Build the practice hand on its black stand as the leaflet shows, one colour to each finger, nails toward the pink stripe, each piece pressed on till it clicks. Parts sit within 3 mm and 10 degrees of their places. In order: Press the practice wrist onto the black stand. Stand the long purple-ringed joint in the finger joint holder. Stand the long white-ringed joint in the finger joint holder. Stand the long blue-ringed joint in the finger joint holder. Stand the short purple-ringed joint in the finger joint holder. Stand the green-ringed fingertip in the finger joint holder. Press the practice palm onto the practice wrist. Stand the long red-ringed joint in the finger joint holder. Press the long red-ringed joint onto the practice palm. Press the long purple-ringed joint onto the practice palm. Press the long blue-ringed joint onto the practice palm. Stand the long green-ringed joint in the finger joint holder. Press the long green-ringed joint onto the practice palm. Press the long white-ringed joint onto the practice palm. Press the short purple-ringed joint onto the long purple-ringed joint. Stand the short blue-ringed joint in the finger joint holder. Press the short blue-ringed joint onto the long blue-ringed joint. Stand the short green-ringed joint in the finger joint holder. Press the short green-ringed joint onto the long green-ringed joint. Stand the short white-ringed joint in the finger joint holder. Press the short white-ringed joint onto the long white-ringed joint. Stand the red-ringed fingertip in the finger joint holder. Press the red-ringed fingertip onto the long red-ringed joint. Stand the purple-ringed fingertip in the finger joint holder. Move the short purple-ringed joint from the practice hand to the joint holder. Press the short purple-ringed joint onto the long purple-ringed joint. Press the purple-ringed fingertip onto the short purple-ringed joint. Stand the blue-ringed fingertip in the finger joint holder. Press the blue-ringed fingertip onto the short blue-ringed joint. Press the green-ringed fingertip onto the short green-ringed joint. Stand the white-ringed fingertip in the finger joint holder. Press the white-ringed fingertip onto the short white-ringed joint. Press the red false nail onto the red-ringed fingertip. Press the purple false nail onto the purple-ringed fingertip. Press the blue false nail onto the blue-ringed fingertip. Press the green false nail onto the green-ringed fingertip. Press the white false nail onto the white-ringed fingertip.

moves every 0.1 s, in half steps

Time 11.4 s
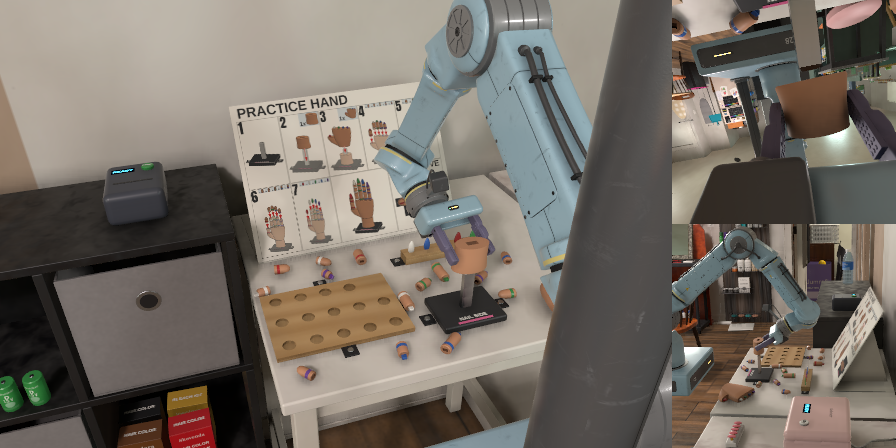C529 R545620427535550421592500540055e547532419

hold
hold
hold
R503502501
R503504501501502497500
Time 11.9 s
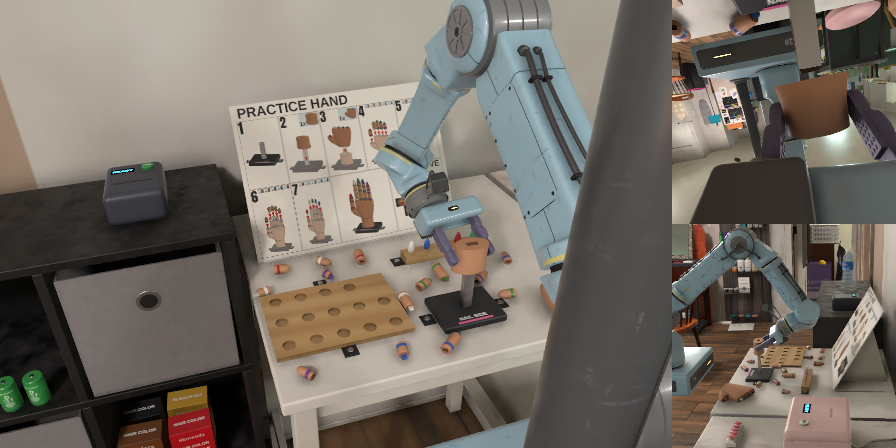C529 R545621427535550421591499540055e547532419

R503506501501502494500
R500506500
R500508500
R500510500
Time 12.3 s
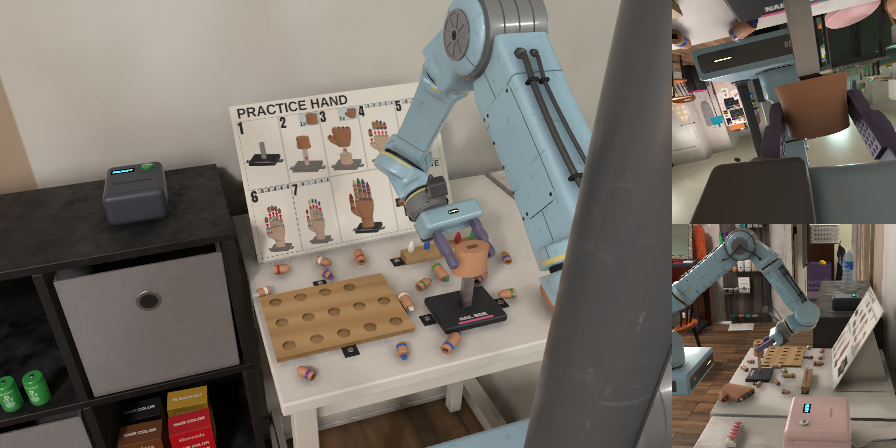C529 R545622427536550421592497540055e547533420

R500508500
R500506500
hold
hold
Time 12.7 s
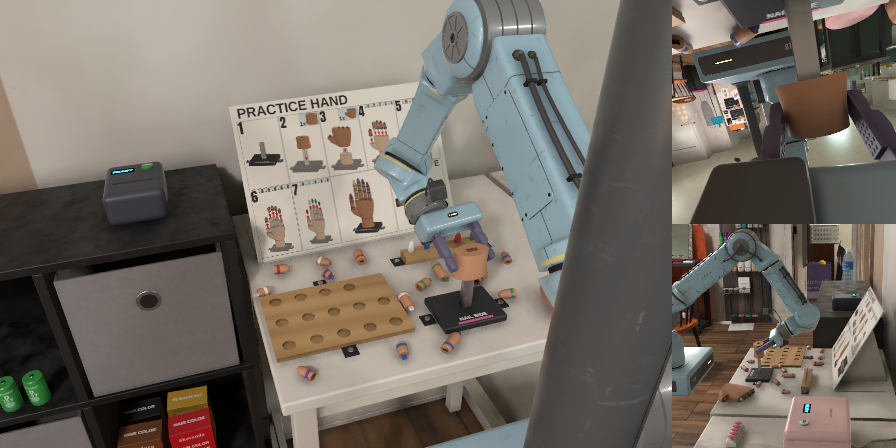C529 R545623427536550421592497540055e546534420

hold
R500504500
R500510500
R500524500
R501536502
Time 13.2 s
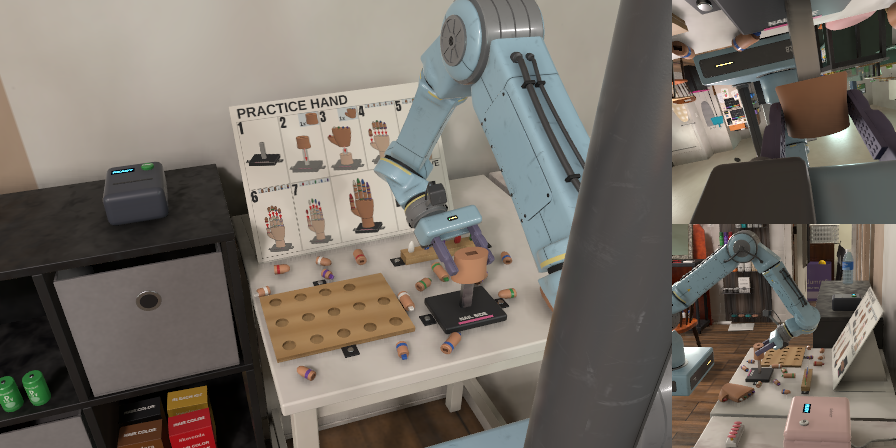C529 R545626427536550421592497540055e546536422

R501546502
R502550499
R502544499
R501534502
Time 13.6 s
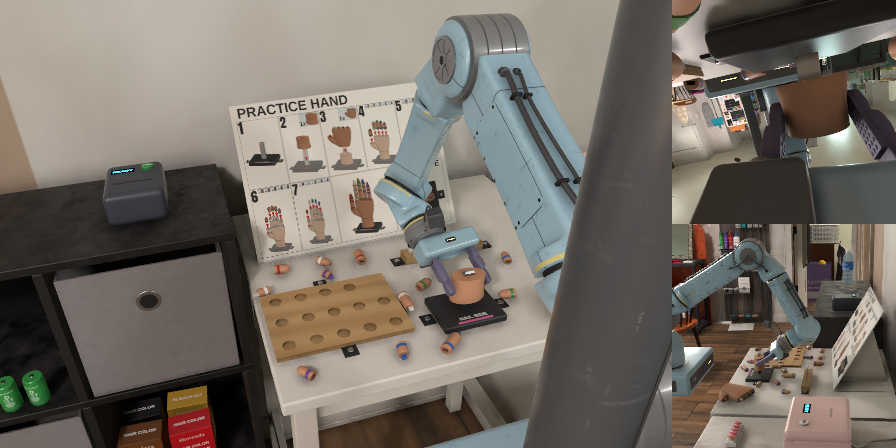C529 R545636427536550421592497540055e544542426

R501522502
R503514501
R503514501
R503514501
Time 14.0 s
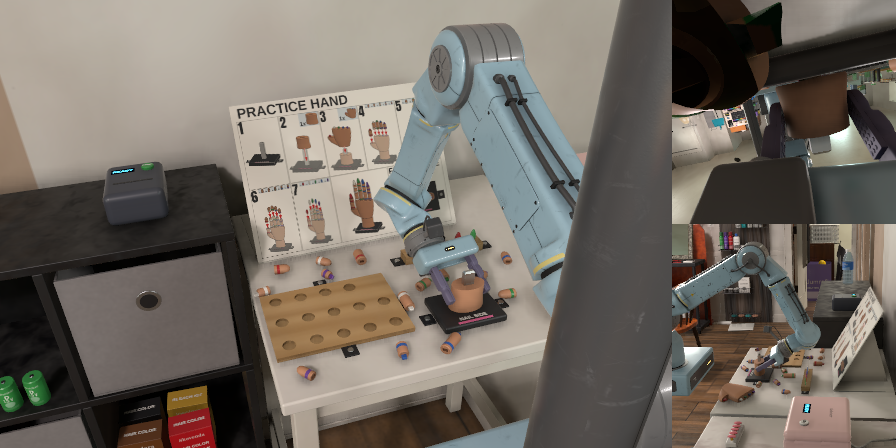C529 R545639427536550421592496540055e544545428

R501516502
hold
R503512501
R503506501
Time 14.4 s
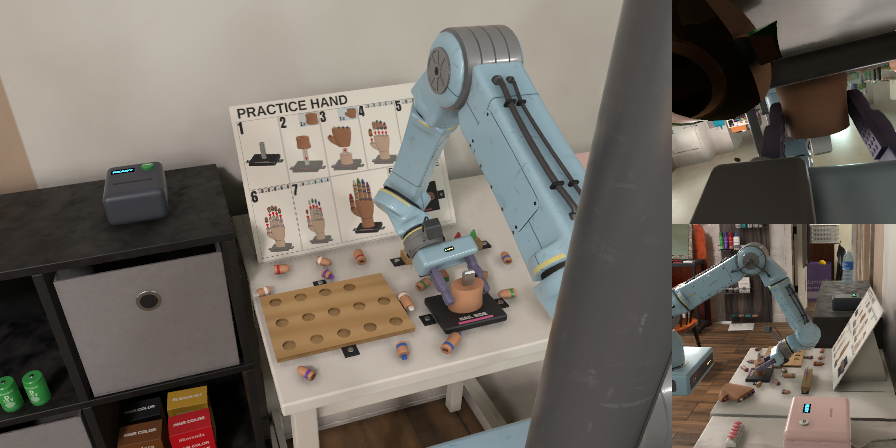C529 R545640427536549421592496539055e544545428

R503502501
R503498501
hold
hold
hold
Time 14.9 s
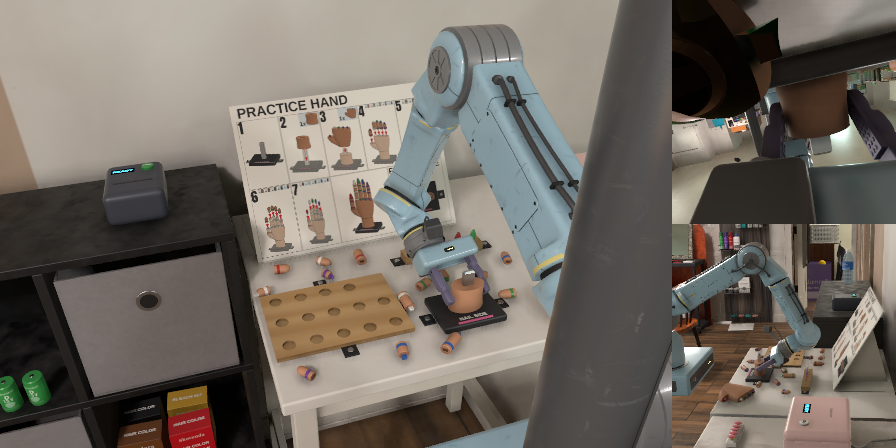C529 R545640427536550421592496540055e544545427

R503500501501500502510
hold
hold
hold
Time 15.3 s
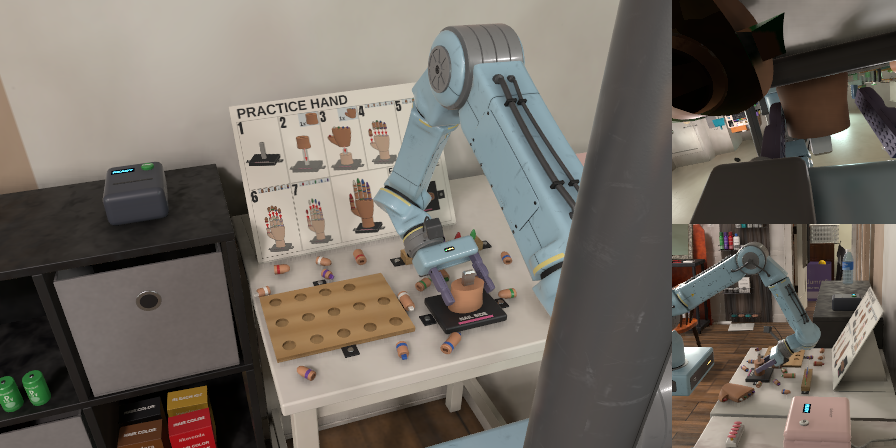C529 R545640427536550421592497539065e544545427

R503500501
R500500500
R497498499
R496488501
R495474503
R495456508
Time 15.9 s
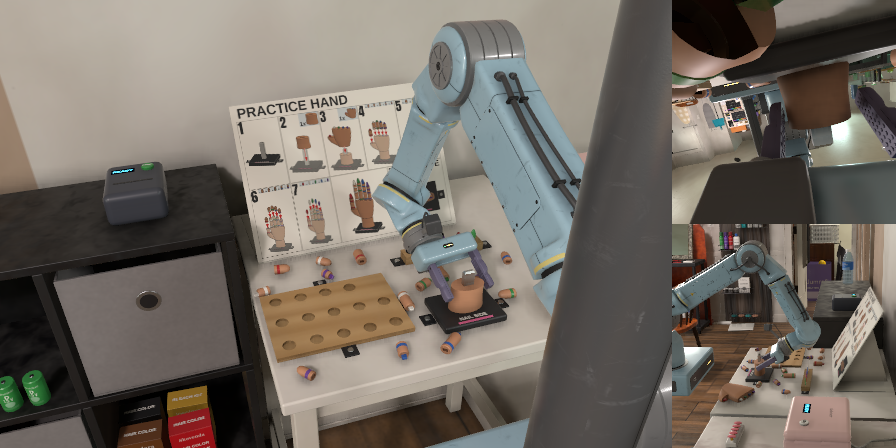C529 R544638427536550421592497539065e544543426

R497444509
R497458507
R499480506500500500497
R504496509503506501500
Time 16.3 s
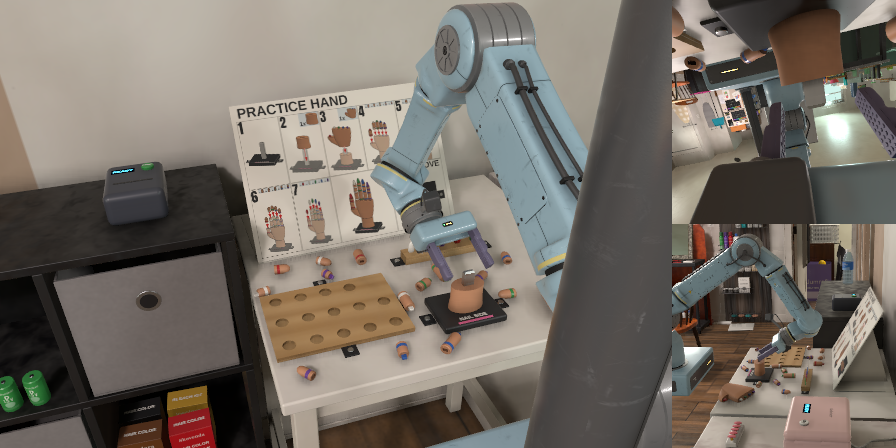C529 R543629429536550421592497539065e545538423

R512498518510516501490
R523500532519530500500
R531500547524542501481
R536500555523552502500
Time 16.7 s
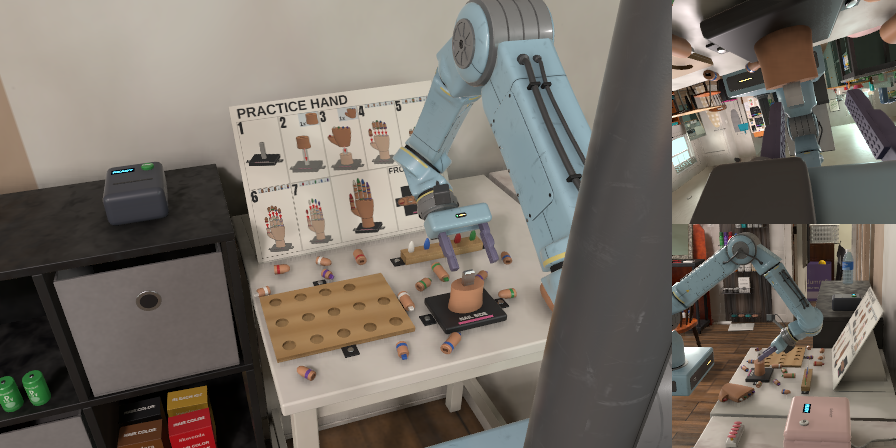C529 R548628436519560423598493519050e552536423

R540500558521558503488
R541500559517560504500
R538498559510560505490
R538500559503560508500
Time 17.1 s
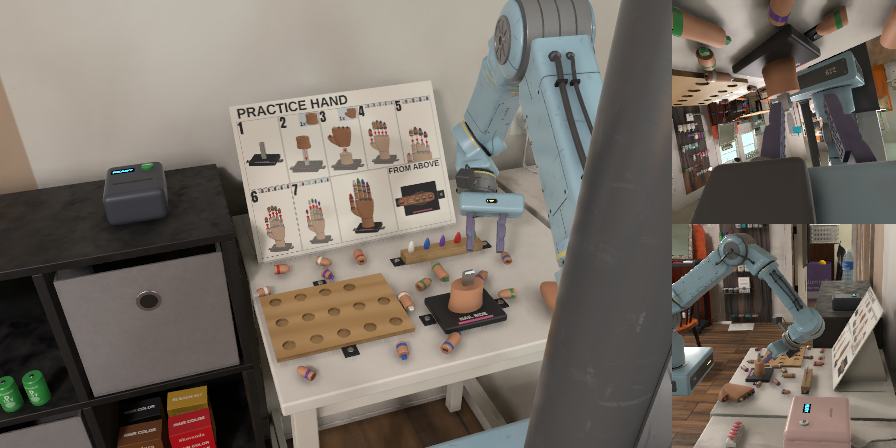C529 R556628449484569430596496474032e564536425

R537502557498560508493
R531502547494550509500
R525500534494538509500
R513500520496522505500
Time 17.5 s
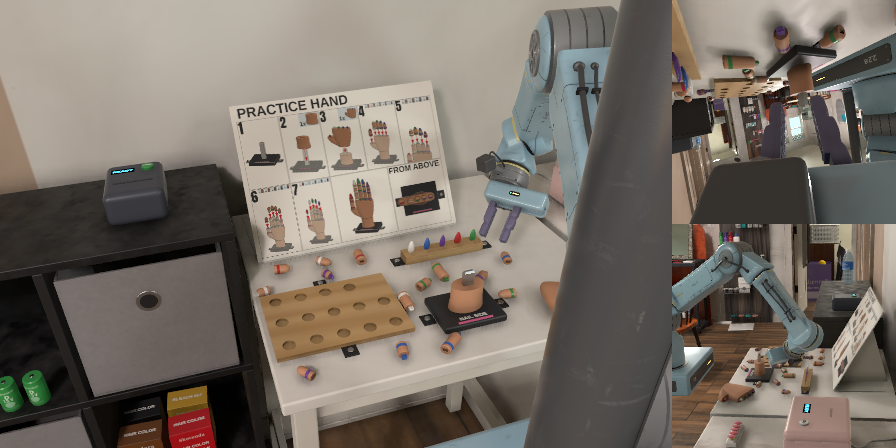C529 R563628459455565439580500440025e576541429

R505502508
R499508503
R500516500
R500530500
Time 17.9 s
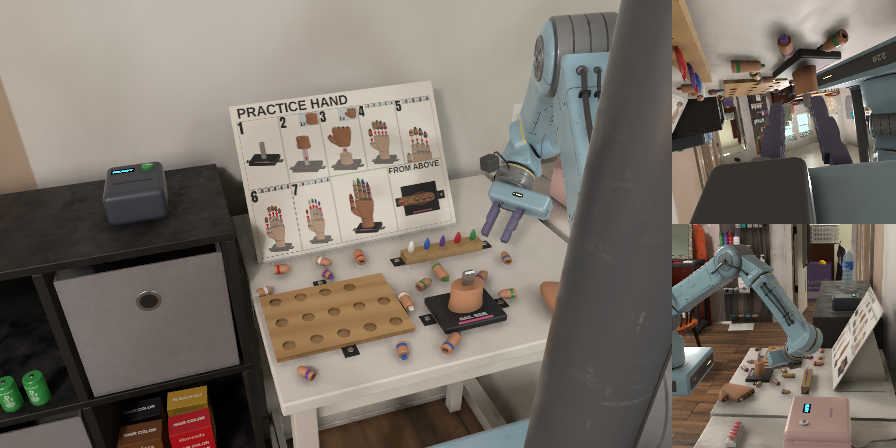C529 R564630461452565441578500437025e577543430

R500544500
R500546500
R500542500500502500500
R500528500
